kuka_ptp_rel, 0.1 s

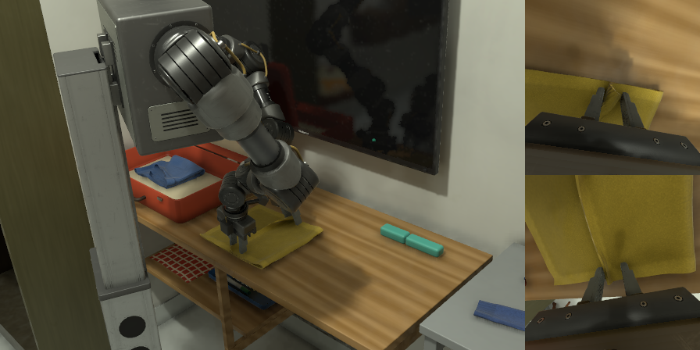R joints 33 -9 -104 73 -45 -50 -52, 216 138 786, 4 24 -97, 39 -90 -20, 30. L joints 58 25 -124 90 -31 -40 -12, 409 205 786, 24 -2 -97, 37 -92 11, 30. Torso joints 940. Base. Camera -152 -1298 1727, 27 86 -44, 94 -33 -7

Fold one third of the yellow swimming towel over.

R: PTP_REL {A1 0.02, A2 0.05, A3 -0.16, A4 0.00, A5 0.88, A6 0.67, A7 -0.45}
L: PTP_REL {A1 -0.69, A2 1.08, A3 1.13, A4 0.37, A5 0.06, A6 -0.39, A7 -1.37}
